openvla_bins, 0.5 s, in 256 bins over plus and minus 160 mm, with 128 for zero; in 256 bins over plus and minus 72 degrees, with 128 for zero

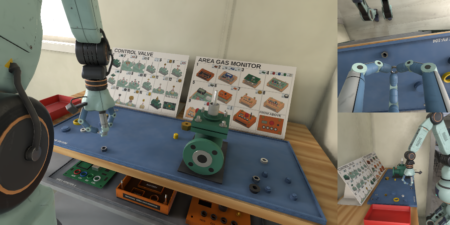R -218 64 605, -7 91 41, -55 -38 75, 14, tips 0 -14 133, 14 7 133, -13 7 133. Base. Camera 1238, 6 -91 -41

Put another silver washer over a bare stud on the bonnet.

212 98 119 126 164 145 0 128 128 128 128 128 128 128 128 128 128 128 128
